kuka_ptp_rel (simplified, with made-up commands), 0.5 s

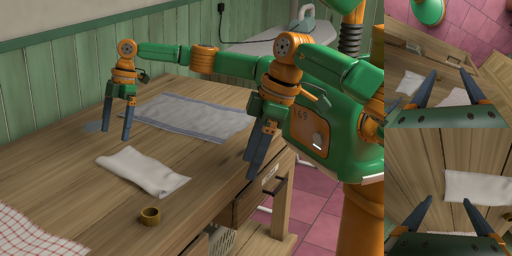R joints 95 55 -84 34 96 -86 -43, 452 -413 924, 25 13 -96, -37 93 3, 80. L joints 128 36 -89 118 115 -88 58, 315 69 1037, 24 -12 -96, 43 90 0, 60. Torso joints 748. Camera 718 715 1451, -37 -83 -41, -92 40 0

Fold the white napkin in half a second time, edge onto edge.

R: PTP_REL {A1 -3.57, A2 1.72, A3 0.81, A4 3.16, A5 1.15, A6 2.75, A7 0.92}
R: GRIP(79.5)
L: PTP_REL {A1 0.02, A2 0.17, A3 0.02, A4 0.15, A5 0.03, A6 -0.02, A7 0.00}
